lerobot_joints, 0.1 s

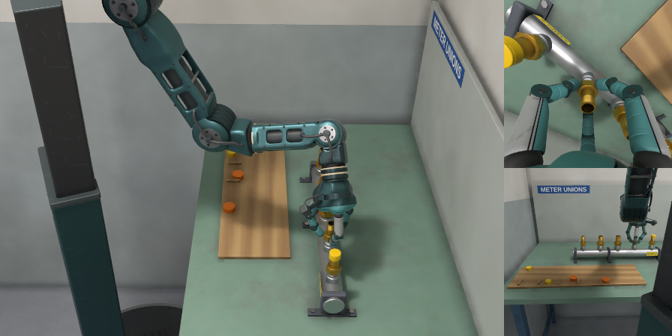R joints 34 23 79 -36 -85 -115, 422 -306 932, 0 0 -100, 20 98 0, 30, tips 0 -23 153, 20 12 153, -20 12 152. Torso joints 811. Base. Camera -158 -1288 1960, 29 75 -60, 93 -36 0
{"j1.pos": 33.7, "j2.pos": 22.7, "j3.pos": 79.0, "j4.pos": -36.5, "j5.pos": -85.4, "j6.pos": -114.7, "grip.pos": 20, "thumb_x.pos": 0.0, "thumb_y.pos": -23.4, "thumb_z.pos": 153.2, "index_x.pos": 20.1, "index_y.pos": 11.6, "index_z.pos": 152.9, "middle_x.pos": -20.3, "middle_y.pos": 11.7, "middle_z.pos": 152.2, "t1.pos": 811.0, "forward.pos": 0.0, "left.pos": 0.0, "turn_left.pos": 0.0}

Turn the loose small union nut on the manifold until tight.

{"j1.pos": 36.7, "j2.pos": 17.9, "j3.pos": 86.5, "j4.pos": -23.3, "j5.pos": -71.9, "j6.pos": -143.5, "grip.pos": 25, "thumb_x.pos": 0.0, "thumb_y.pos": -26.4, "thumb_z.pos": 153.2, "index_x.pos": 23.1, "index_y.pos": 13.6, "index_z.pos": 152.9, "middle_x.pos": -24.3, "middle_y.pos": 13.7, "middle_z.pos": 152.2, "t1.pos": 811.1, "forward.pos": 0.2, "left.pos": 0.0, "turn_left.pos": 0.0}
